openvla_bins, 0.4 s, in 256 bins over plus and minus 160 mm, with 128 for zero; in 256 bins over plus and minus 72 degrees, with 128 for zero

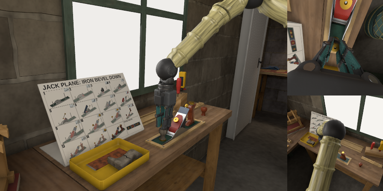R 86 118 897, -3 96 27, 71 21 -67, 19. Base. Camera 426, 3 -97 -26

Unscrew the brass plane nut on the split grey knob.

128 128 128 130 45 105 21 128 128 128
